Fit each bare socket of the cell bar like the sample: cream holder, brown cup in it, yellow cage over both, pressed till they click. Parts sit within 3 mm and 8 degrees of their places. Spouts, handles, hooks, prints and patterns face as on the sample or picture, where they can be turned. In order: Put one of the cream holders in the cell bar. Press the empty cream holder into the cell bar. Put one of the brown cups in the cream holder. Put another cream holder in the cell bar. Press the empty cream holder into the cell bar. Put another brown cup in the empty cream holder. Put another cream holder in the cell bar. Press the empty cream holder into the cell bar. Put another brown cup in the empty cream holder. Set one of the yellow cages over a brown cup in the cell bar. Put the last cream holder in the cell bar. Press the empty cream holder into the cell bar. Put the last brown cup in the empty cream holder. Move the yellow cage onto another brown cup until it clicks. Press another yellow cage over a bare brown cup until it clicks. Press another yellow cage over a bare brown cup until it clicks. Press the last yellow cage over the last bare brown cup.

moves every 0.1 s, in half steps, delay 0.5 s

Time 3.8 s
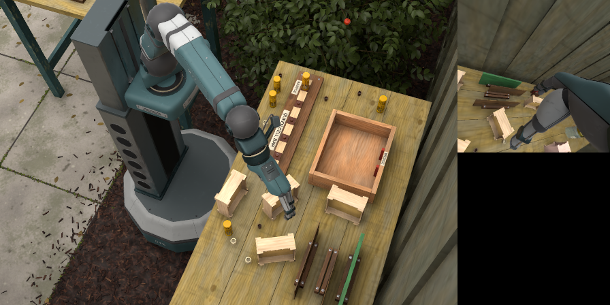C560 R505825406500600500554500416096t515488623i521606624m504606625e440773503

hold
Rm500498500
Ri498500500m500481499
Ri496500500m500456485
Ri495500500m501444462
Ri496500500m502456455
Rm502480467
Rm501495485
Rm501498493
Rm500500495
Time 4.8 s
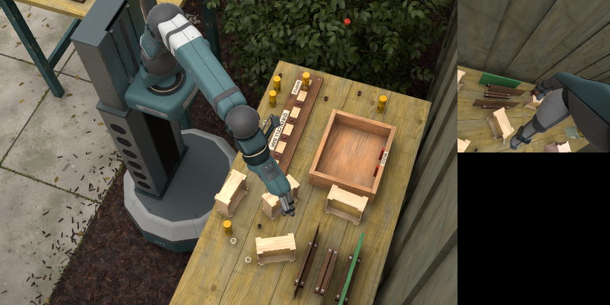C560 R505825406500600500554500416087t515488623i519605624m504575619e440773503

R500498500
R500492500m500500498e500492500
R500484500e500482500
R500474500e500474500
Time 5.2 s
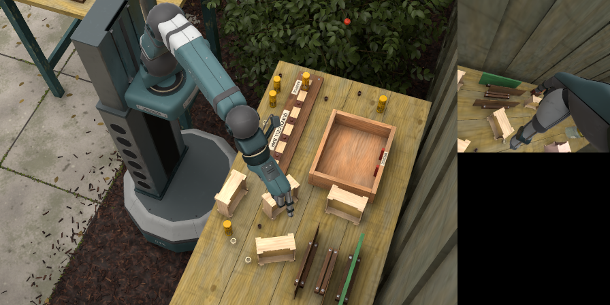C560 R505825406500600500554500416072t515488623i516605624m506544579e440773503

R500468500e500468500
R500460500e500462500
R500454500e500458500
R500448500e500456500
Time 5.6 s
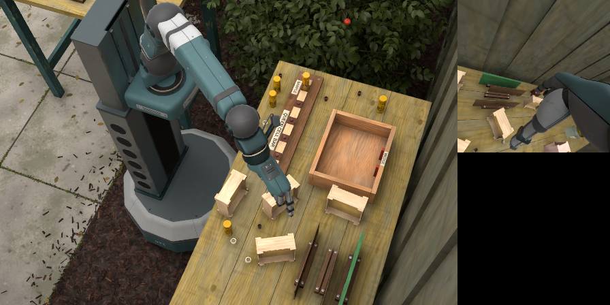C560 R505824406500600500554500416072t515488623i516605624m506544574e440773503

R500450500e500456500
R500454500e500456500
R500458500e500458500
R500458500e500458500
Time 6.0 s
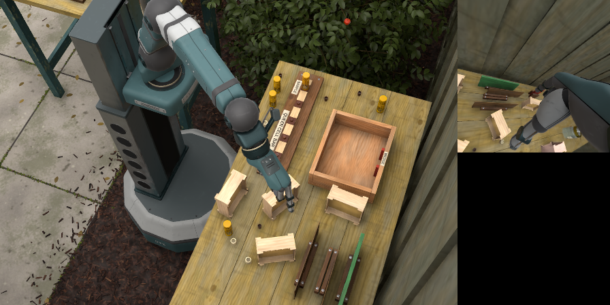C560 R505816406500600500554500416072t515488623i516605624m506543574e440766503

R500458500e500458500
R500458500e500458500
R500458500e500458500
R500460500e500458500
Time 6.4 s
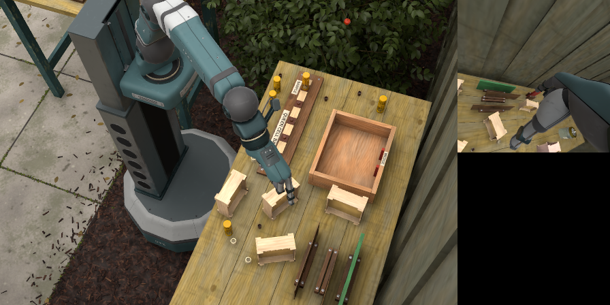C560 R505806406500600500554500416072t515488623i516605624m506543574e440757503

R500458500e500458500
R500458500e500458500
R500458500e500458500
R500460500e500458500
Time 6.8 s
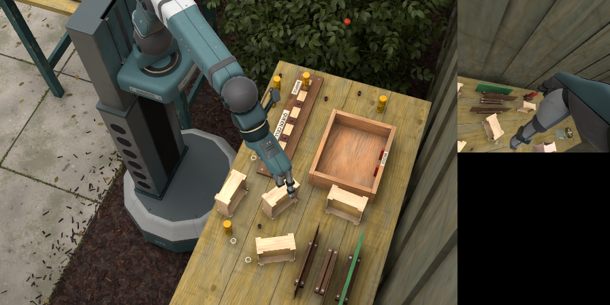C560 R505797406500600500554500416072t515488623i516605624m506543574e440748503

R500458500e500458500
R500458500e500458500
R500460500e500458500
R500458500e500458500
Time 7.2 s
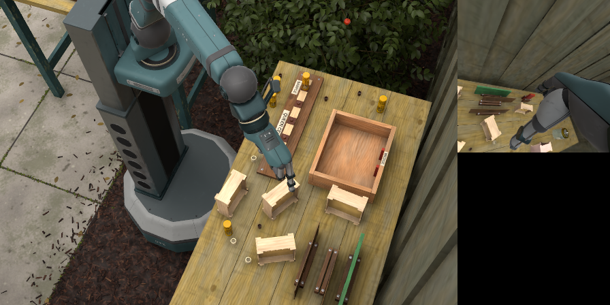C560 R505788406500600500554500416072t515488623i516605624m506543574e440739503

R500460500e500458500
R500458500e500458500
R500456500e500458500
R500456500e500458500
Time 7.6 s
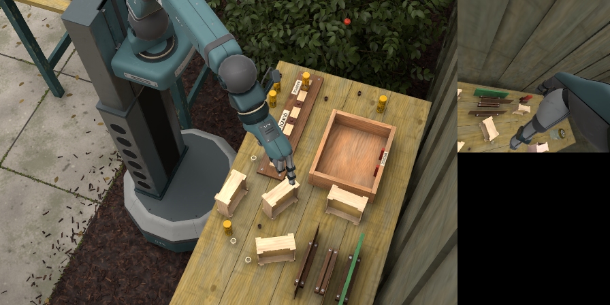C560 R505779406500600500554500416072t515488623i516605624m506543574e440730503

R500458500e500458500
R500458500e500458500
R500458500e500458500
R500460500e500458500
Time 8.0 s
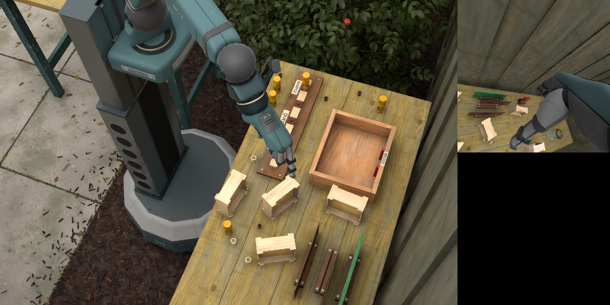C560 R505770406500600500554500416072t515488623i516605624m506543574e440721503

R500460500e500458500
R500458500e500458500
R500458500e500458500
R500464500e500458500
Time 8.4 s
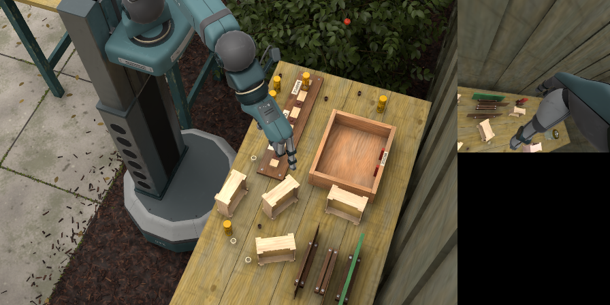C560 R505761406500600500554500416072t515488623i516605624m506543574e440712503

R500472500e500460500
R500480500e500472500
R500490500e500486500
hold
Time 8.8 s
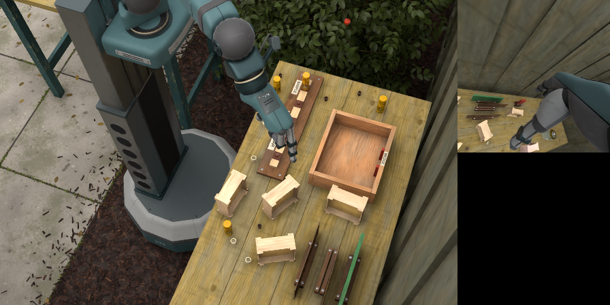C560 R505752406500600500554500416072t515488623i516605624m506543574e440703503

hold
hold
hold
R496514500t500510501i500485501
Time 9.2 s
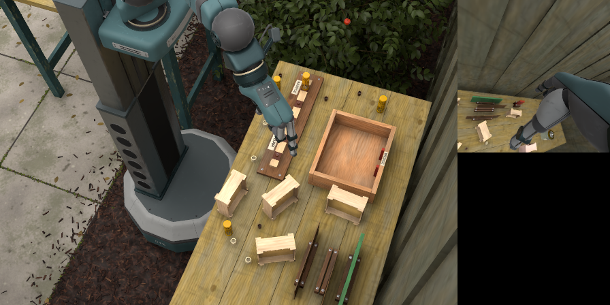C560 R505747406500600500554500416072t515488623i516605624m506543574e440695503

R494532498500502500500t500512501i500483501
R490554496502504498500t500513501i500485501
R486574492502506498500t500512500i500487500
R480594490502510496500t500513500i500487500
R478606490504514494500t500513500i500488500
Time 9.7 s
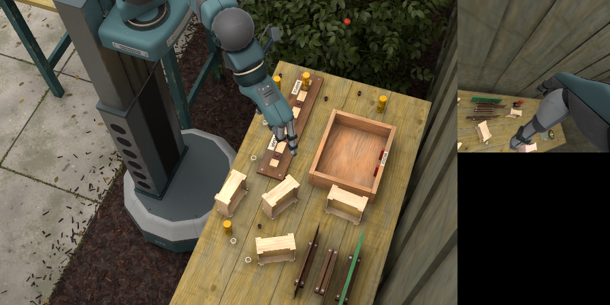C560 R505747406500600500554500416071t515488623i516605624m506543574e440695503

R476610492504518492500t500512500i500489500
R476612490504520490500t500511500i500495500
R476612490504522488500t500509500i500496500
R476612490504522488500t500507499i500491498m500500499
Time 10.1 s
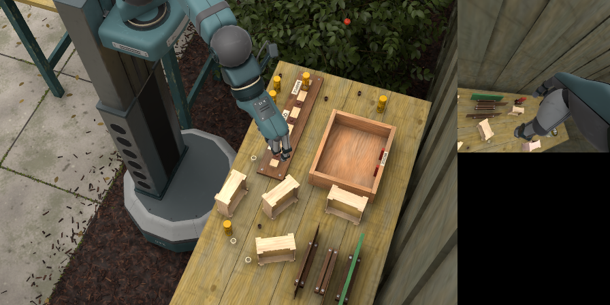C560 R503760405501600501551500414045t515504624i516584625m506543574e439695503

R476612490504524486500t500502500i499498500m500500501
R474612490504526484500t501508498i501491498m500500499
R474612490504526484500t502522494i503481494m500500497
R476612492502524484500t500500501i500503501m500501500
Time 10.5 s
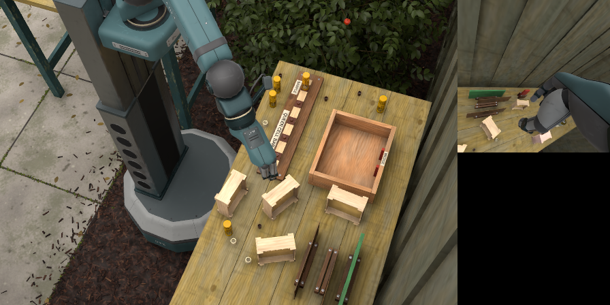C560 R499784403508600503538500408025t515518624i516573625m506543574e440697498

R476614492502524484500t499494502
R476612492502524484500m500500502
R476612492500522484500m500500501
R476614492498520484500
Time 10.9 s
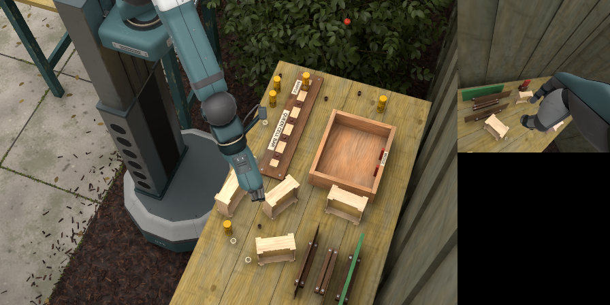C560 R494808401519598504521500402015t516525623i516566624m506543574e442703490

R476614492498520486500
R476612492498518486500
R478612492498516488500
R478612492498516488500
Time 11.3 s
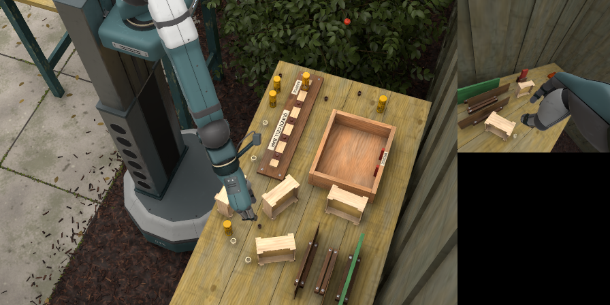C560 R490832399531595502504501400018t515524625i516570626m506544574e445713479

R476614492498514490500
R476614494498512490500
R478612494498510492500
R480608492498510494500
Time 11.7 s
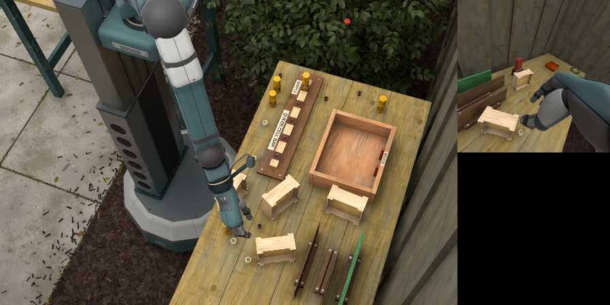C560 R486856397541591496490500401020t515523625i516571626m506544574e448729467

R482596492
R484578494498504498500
R488556496498504498500
R490538498
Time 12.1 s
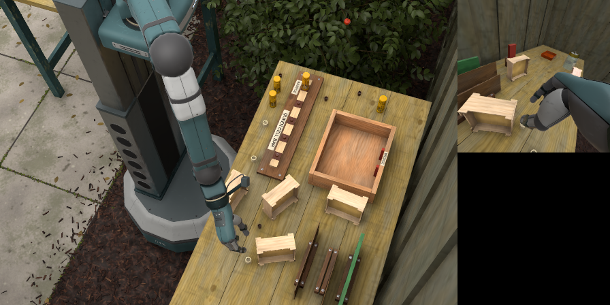C560 R482880396547588491480500402020t515523625i516571626m506544574e449750459

R494518498
hold
hold
hold
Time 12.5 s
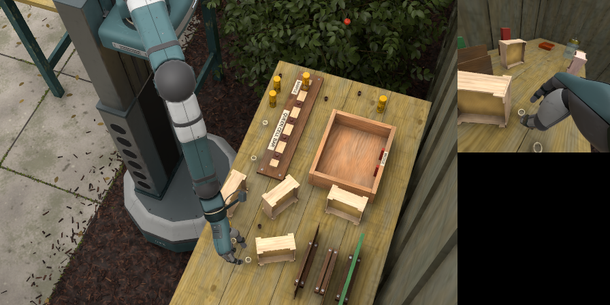C560 R479899394548587488476500403020t515523625i516571626m506544574e448770455

hold
R508506498
R516514496500498500500t500506500i499494500
R520518494500496500500
R520516496t500503500i500496500
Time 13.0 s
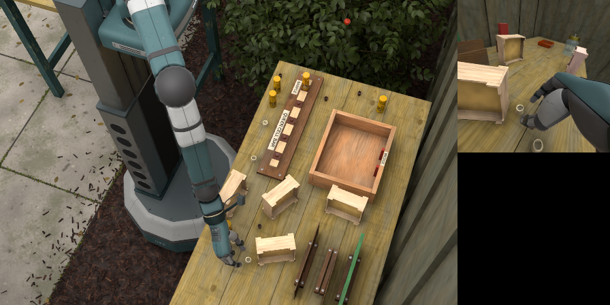C560 R478903394549587487475500403020t515523625i516571626m506544574e447775455

R516510496500498500500t501506499i501495499m500500499
R510508498500498500500t500502500i500498500m500500501
R506506500
Rm500500501
hold
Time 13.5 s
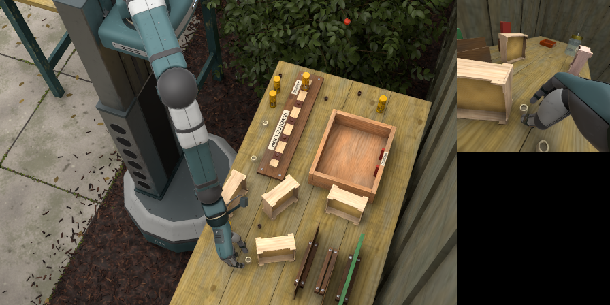C560 R480904393549587488476500403016t515525625i515569626m506544574e448778456

R500500498t500505500i501493500
Rt500506500
R500500500t500506500i501493500
Rt500504499i500496499m500500499
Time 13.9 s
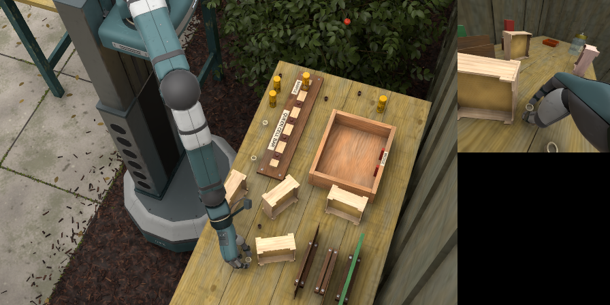C560 R483907393549587489478500402009t515530624i515564626m507544574e450781457

Rt500505498i501494498m500500497
hold
Ri501495498m500500497
Rm500500497
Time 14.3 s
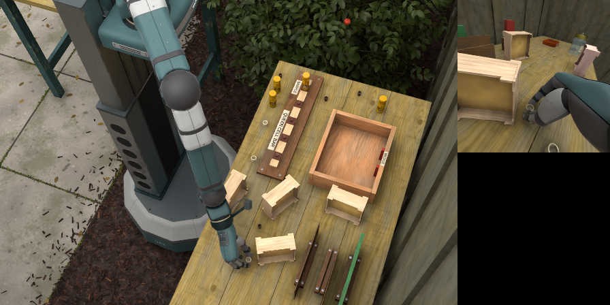C560 R483907392549587489478500402006t515532625i515561627m507544575e450781457

hold
R500498500
R500492500
R500482500
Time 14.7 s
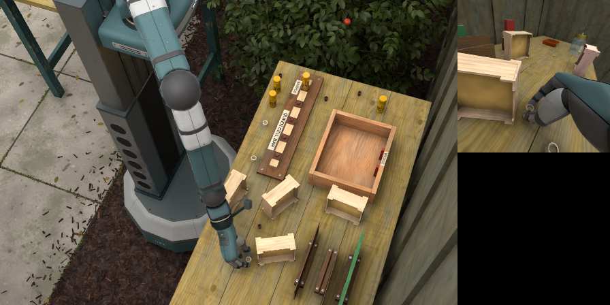C560 R483907392549587489478500402006t515531625i516560626m507544572e450781457

R500462502
R500442504t501505499m500500498
R502418506
R506402512500498500500
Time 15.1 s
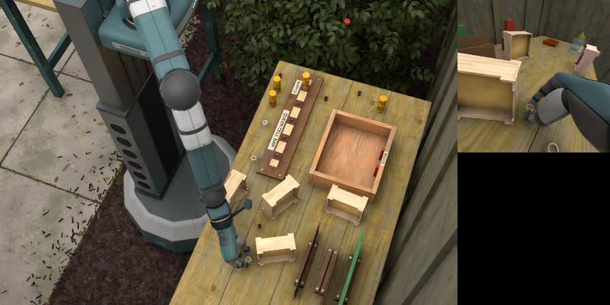C560 R483907393549587489478500402006t515532625i516560626m507544570e450781457

R510396524500496500500
R514402538502494500500
R524428564502492500500
R532458588500488500500
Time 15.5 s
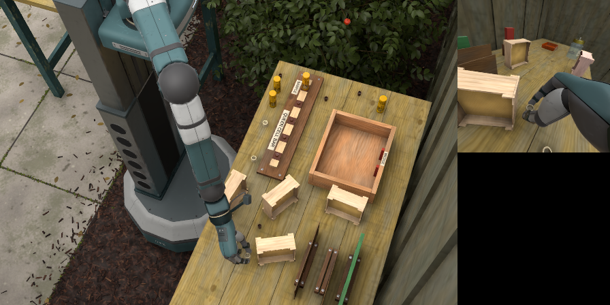C560 R483897393549586489478500402006t515532625i516560626m507544569e450773456

R536482602500484500500
R540494608500484500500
R540498608502482500500
R540498608502480502500
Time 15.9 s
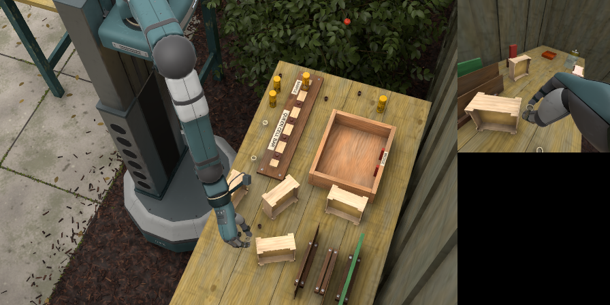C560 R485876399549586490481500402006t515532625i516560626m507544568e450752459

R540504608500478502500
R540508606500478502500
R540514606502478502500
R538518606502476502500
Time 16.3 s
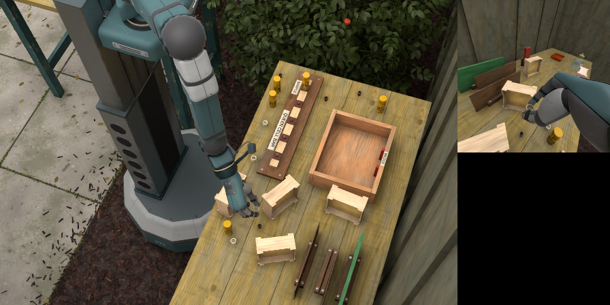C560 R492873420550586495491500400006t516532625i516560626m507544568e457743464

R538522606500474502500
R538522606500474500500
R538522606500474500500
R538524606502474500500
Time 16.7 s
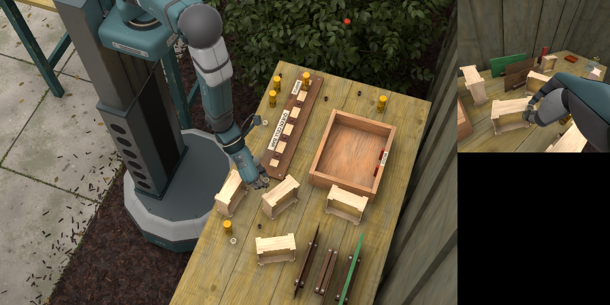C560 R499874443548587503507500400006t516532625i516560626m507544568e466741471

R538522604502474500500
R538522606500472498500
R536522606500472498500
R536522606502472498500
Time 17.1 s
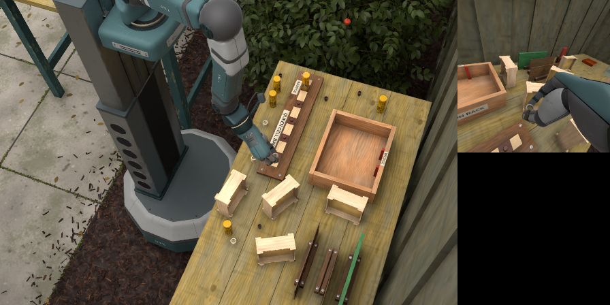C560 R506878465546588512525500403006t516532625i516560626m507544568e477745479

R536522606502472498500
R538522606502472498500
R536524602502474498500
R534524598502474498500
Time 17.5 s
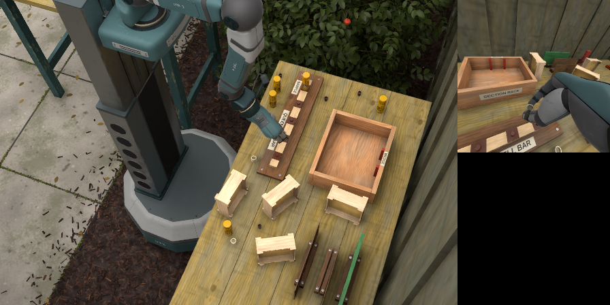C560 R514883487543588521544500410006t516532625i516560626m507544568e488751490

R526530582502478498500
R520534560502484498500
R512530536500490500500
R506524518
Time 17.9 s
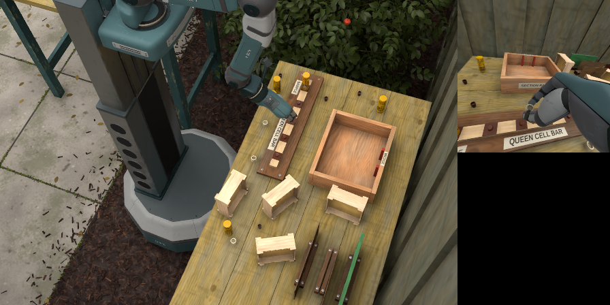C560 R521888509539587530561500421006t516532625i516560626m507544568e498757506

R502512508
R500504502500500500500
R500500500
hold
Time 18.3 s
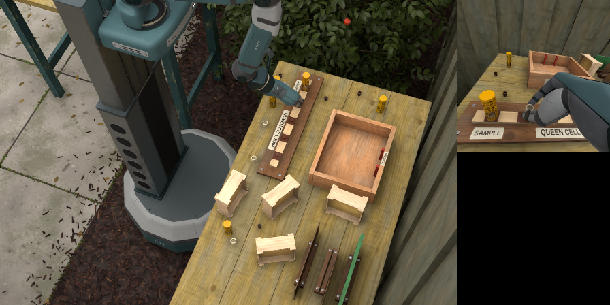C560 R526894524535587536572500430006t516532625i516560626m507544568e503763519

hold
R504500498
R506502494500502500500
R504506496
R502510498
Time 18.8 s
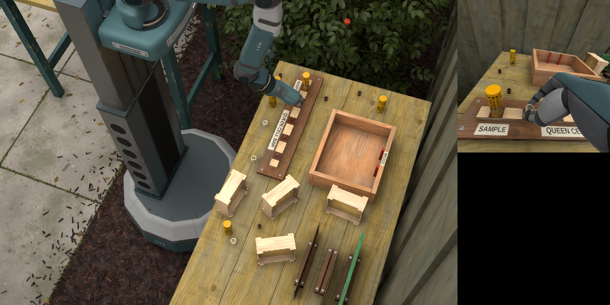C560 R526897526534587536573500431006t516532625i516560626m507544568e503766521

R500510500
Rt500504499i500497499
R498504500t500501500i500499500
Rt500499500i500501500
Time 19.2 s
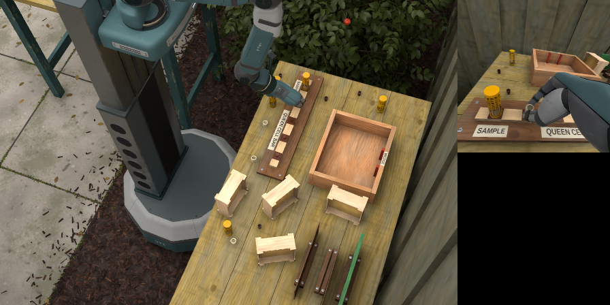C560 R527897525535587536572500431006t516532625i516560626m507544568e503767521

Rt500497500i500503500
Rt500495500i500505500
Rt500494499i500507499m500500502
Rt500497500i500504500
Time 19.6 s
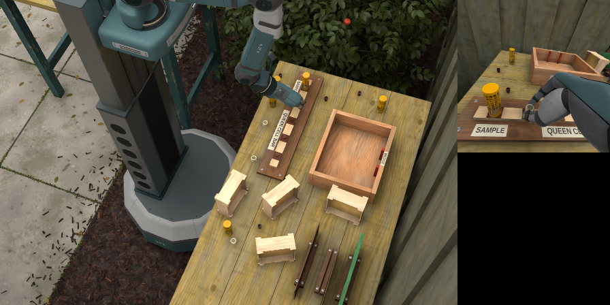C560 R527899525535587536572500431006t515532625i516560626m507544568e503768521

hold
R500498500t500501500m500500502
R500490500
R500482500m500500502
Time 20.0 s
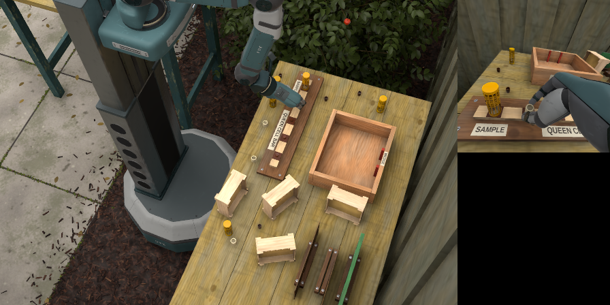C560 R527899525535587536572500431011t515528625i516564626m507544568e503769521

R498478502500500500500m499500502
R496476504m499500502
R486484512500498500500m500500502
R478494520500496500500m500500502
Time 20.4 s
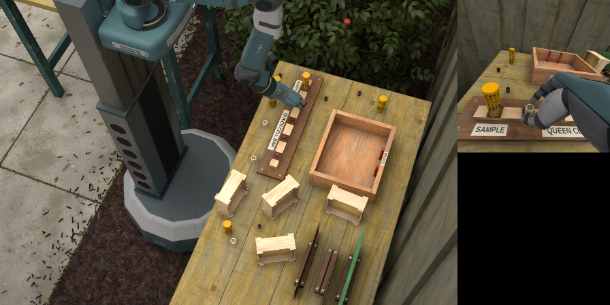C560 R527899525535587536572500431015t515526625i516567626m507544570e503769521

R482504518500496500500
R490510510
R498514504
R500516502
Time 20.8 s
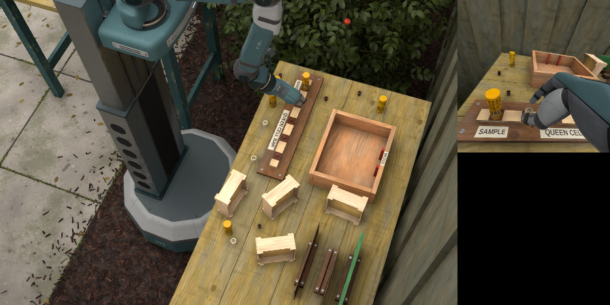C560 R526894526535587536572500431014t515526624i516567626m506544572e503764521

R498520502
R496522502
R496526504500498500500i499499499
R496528504
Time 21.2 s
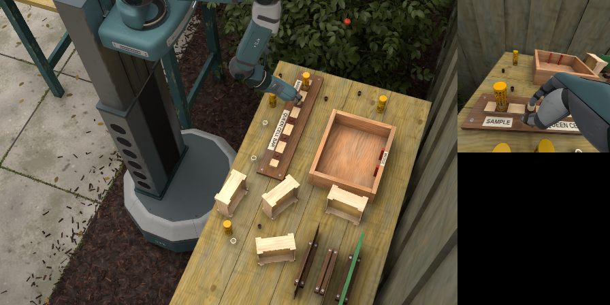C560 R523895529534587537574500433014t515526624i516567626m506544574e503765523

R496530506
R496530508i498499500
hold
Ri497500501
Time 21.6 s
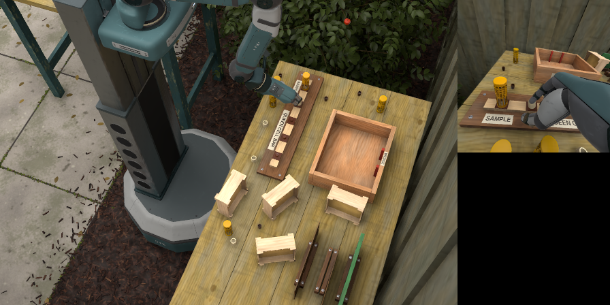C560 R523898529535586537574499433014t515526624i516568626m506544574e504769523

hold
hold
R498512506i496500502
R500498504502500510500
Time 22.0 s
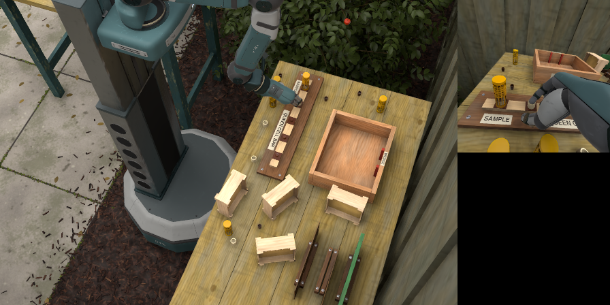C560 R523899528537585536574496433014t515526624i517567624m506544574e504772523

R504484502
R502474502
R500466510500496502500
R494462520498492504500i500500499
R490456534494484506500
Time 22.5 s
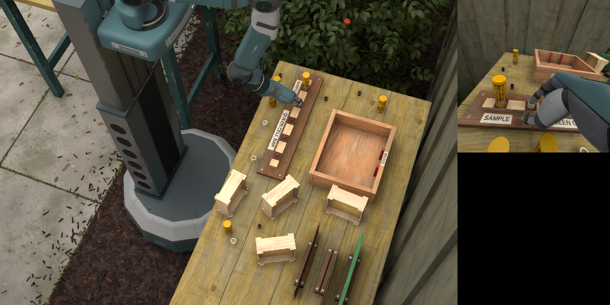C560 R523899528536586536574497433014t515527624i516567625m506544574e504771523

R488454544490478508500
R486462548488472510500
R488474546486470510500
R490486544484468510500
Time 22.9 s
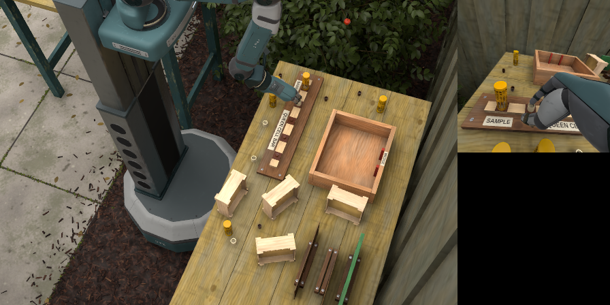C560 R523894529533587537575499434014t515527624i514567627m506544574e503765524

R490494542484468508500
R490500542484468508500
R490510542484468506500
R488534544484468504500
